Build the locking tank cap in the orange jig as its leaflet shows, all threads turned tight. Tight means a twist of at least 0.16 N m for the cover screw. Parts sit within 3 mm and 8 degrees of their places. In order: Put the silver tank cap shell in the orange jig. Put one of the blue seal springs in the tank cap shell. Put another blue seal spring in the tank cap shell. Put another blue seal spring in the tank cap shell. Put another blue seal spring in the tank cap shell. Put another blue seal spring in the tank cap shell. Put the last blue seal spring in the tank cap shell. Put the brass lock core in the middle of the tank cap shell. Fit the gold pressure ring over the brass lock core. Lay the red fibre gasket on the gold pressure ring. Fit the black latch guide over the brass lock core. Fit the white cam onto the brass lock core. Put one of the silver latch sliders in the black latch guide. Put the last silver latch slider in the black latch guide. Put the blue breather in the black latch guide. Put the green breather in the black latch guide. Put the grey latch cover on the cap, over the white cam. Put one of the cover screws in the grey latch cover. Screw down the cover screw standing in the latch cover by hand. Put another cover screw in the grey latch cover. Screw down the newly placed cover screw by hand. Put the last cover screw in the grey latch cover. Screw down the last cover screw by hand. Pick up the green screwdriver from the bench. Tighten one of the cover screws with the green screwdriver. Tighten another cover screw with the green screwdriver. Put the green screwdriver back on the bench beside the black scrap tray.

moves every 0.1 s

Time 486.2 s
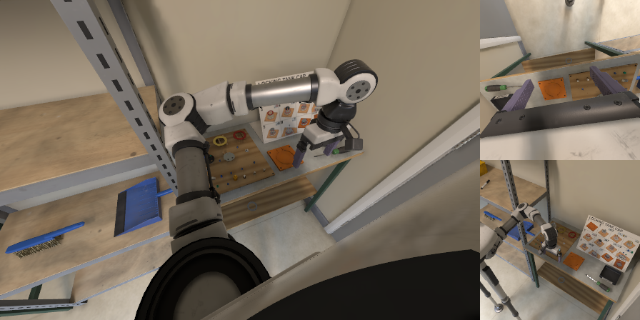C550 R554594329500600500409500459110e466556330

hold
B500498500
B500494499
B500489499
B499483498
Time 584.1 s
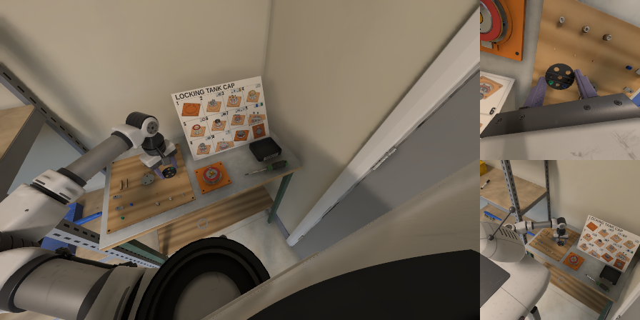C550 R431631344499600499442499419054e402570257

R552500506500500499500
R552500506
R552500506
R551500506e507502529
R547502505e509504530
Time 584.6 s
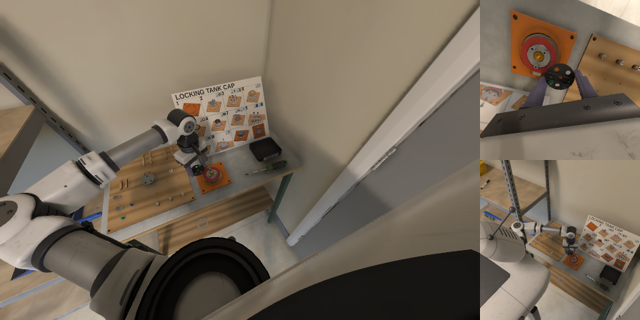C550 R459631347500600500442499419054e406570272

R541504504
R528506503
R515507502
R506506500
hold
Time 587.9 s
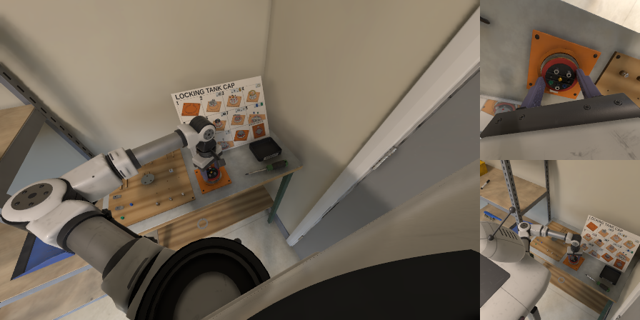C550 R469638348499600500442499419061e409573281

R498493500
R495486501500502500500
R482484503500506500500
R469486505500510500500
R458491507500512500500
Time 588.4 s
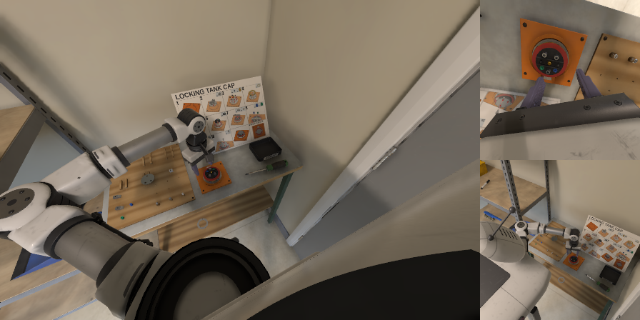C550 R460631350499600500434499425061e407570277

R453496508500514499462
R450499508500515499500
R450500508500516500500
R451502508500516500500
R453504508500515500500
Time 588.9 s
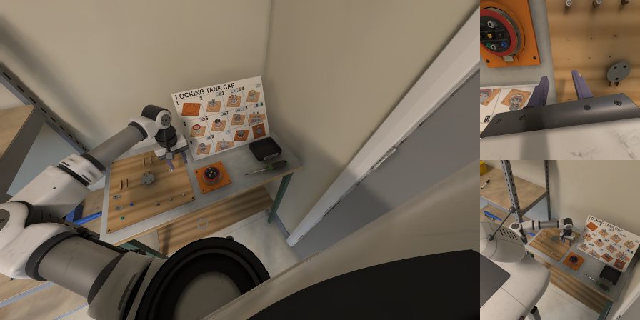C550 R434631354500600500416500447038e405571268

R460511507500512501500
R469518505500509501500
R483519503500505500500
R494515501500502500500
R500508500
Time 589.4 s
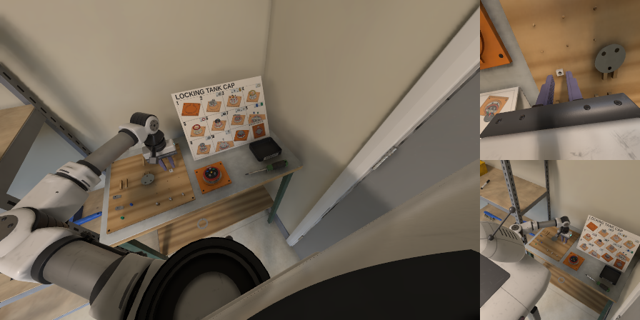C550 R423639356500600500410500457023e404575267

R500503500
hold
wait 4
R500504500
R500508500
R500509500
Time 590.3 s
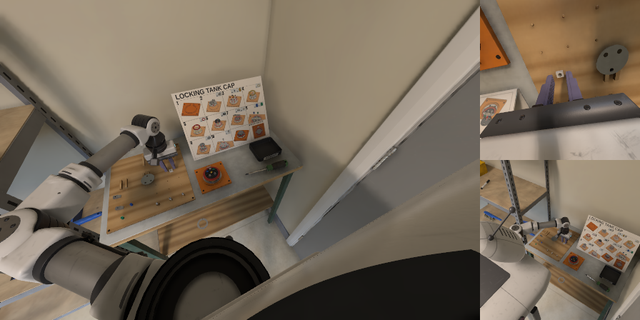C550 R423641356500600500410500457023e404576267

R500508500
hold
hold
R500500499500500500476
hold
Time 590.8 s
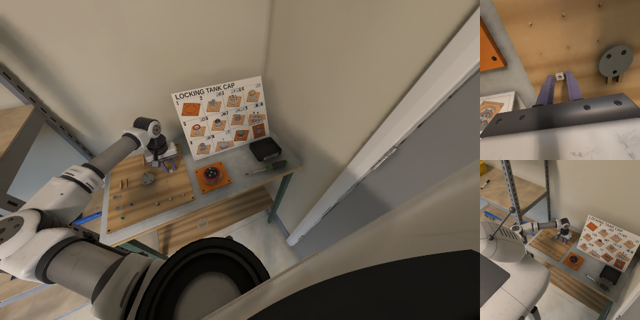C550 R423643356500600500410500457023e404577267

R500500500
hold
hold
hold
R500492500
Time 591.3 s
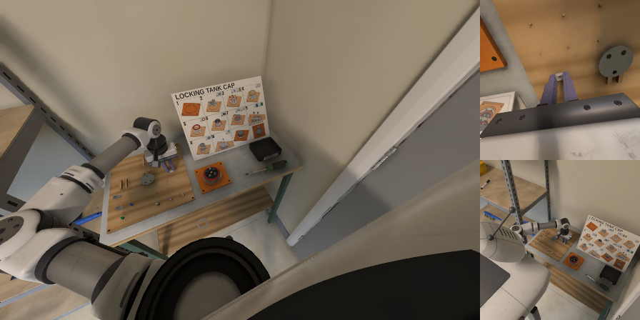C550 R423643356500600500410500457013e404577267

R501482500
R504474499
R510471498e500489499
R525477496
R539485494500501500500
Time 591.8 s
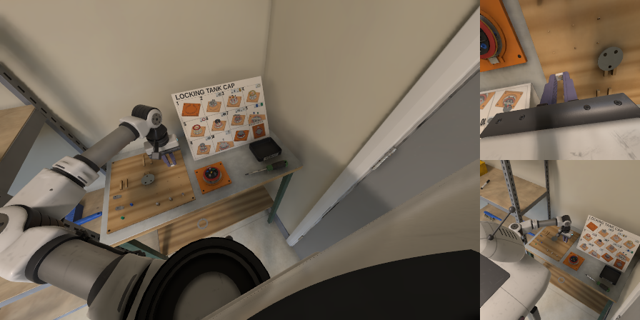C550 R430631355500600500410500457013e404572267

R549493493
R552498492
R554500492500501500500
R553500492
R550501492
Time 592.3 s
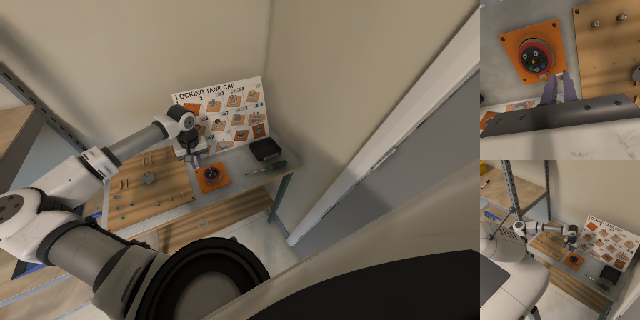C550 R458630350499600500409499458013e406570274

R543504493499501499500
R530507495
R517508498
R507505499
hold
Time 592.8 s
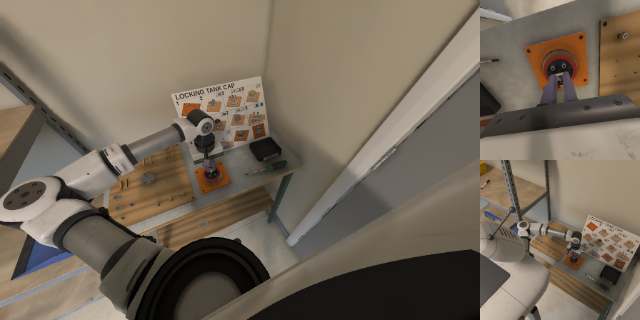C550 R469632348500600500409500459013e409571281

hold
hold
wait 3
R500503500501500501500
R500506501501500502500
R500508500
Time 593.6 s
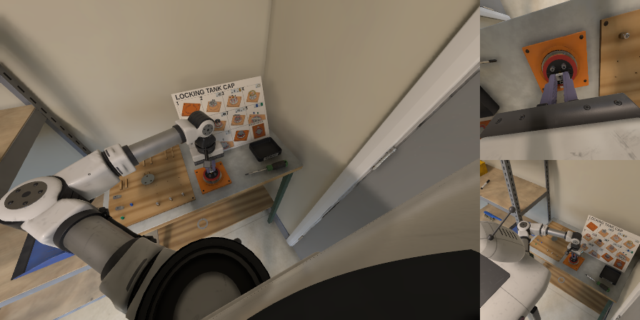C550 R469634348498600500409499459013e409571281

R499507500
R499505500
R500502500
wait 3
R500500500500500500510
R500500500500500500505
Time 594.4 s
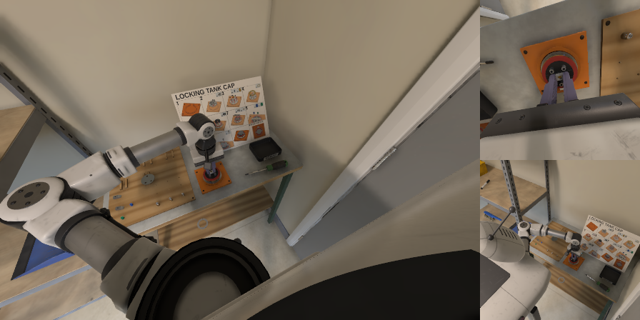C550 R469636348498600500409498459013e409572281

hold
hold
hold
hold
hold
hold
